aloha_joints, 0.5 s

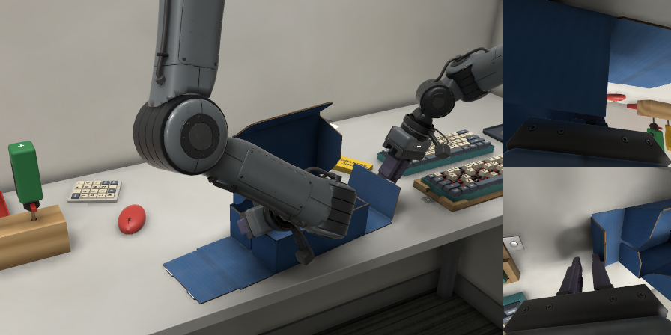R joints -49 26 -2 109 -37 -31 46, 122 -226 857, 17 38 -91, -10 93 36, 22. L joints -18 25 -86 84 76 -18 33, 140 124 857, 78 2 -63, -2 100 0, 2. Torso joints 650. Base. Camera -701 687 1518, 73 -50 -47, -56 -83 1
[-0.322, 0.429, -1.498, 1.468, 1.330, -0.307, 0.571, 0.02, -0.856, 0.447, -0.031, 1.900, -0.645, -0.537, 0.804, 0.23, 0.650, 0.000, 0.000, 0.000]

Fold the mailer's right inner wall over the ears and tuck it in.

[-0.321, 0.426, -1.496, 1.462, 1.313, -0.324, 0.572, 0.01, -0.833, 0.428, -0.060, 1.836, -0.601, -0.505, 0.745, 0.47, 0.650, 0.000, 0.000, 0.000]
